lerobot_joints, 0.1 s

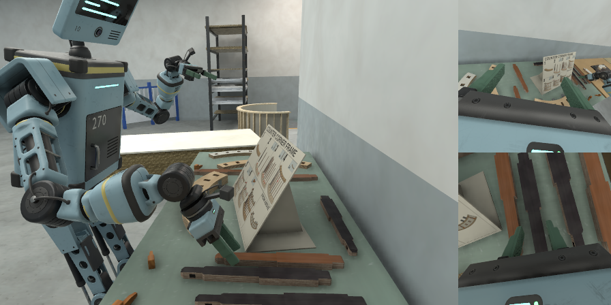R joints 39 37 -9 81 -143 71 2, 592 -457 68, 57 0 -82, 0 -100 0, 43. L joints 34 56 21 134 -101 74 16, 419 324 438, 83 -48 -30, -47 -88 8, 110. Torso joints 505. Base. Camera 643 -1041 471, -9 96 -27, 100 9 -2
{"right_j1.pos": 39.4, "right_j2.pos": 36.9, "right_j3.pos": -9.1, "right_j4.pos": 81.0, "right_j5.pos": -142.8, "right_j6.pos": 71.3, "right_j7.pos": 1.7, "right_grip.pos": 39, "left_j1.pos": 34.1, "left_j2.pos": 56.1, "left_j3.pos": 21.0, "left_j4.pos": 134.0, "left_j5.pos": -100.9, "left_j6.pos": 74.3, "left_j7.pos": 16.3, "left_grip.pos": 100, "t1.pos": 505.0, "forward.pos": 0.0, "left.pos": 0.0, "turn_left.pos": 0.0}

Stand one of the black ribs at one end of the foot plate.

{"right_j1.pos": 40.3, "right_j2.pos": 35.6, "right_j3.pos": -10.1, "right_j4.pos": 77.2, "right_j5.pos": -143.3, "right_j6.pos": 68.5, "right_j7.pos": 0.5, "right_grip.pos": 39, "left_j1.pos": 34.1, "left_j2.pos": 56.1, "left_j3.pos": 21.0, "left_j4.pos": 134.0, "left_j5.pos": -100.9, "left_j6.pos": 74.3, "left_j7.pos": 16.3, "left_grip.pos": 100, "t1.pos": 505.0, "forward.pos": 0.0, "left.pos": 0.2, "turn_left.pos": 0.0}
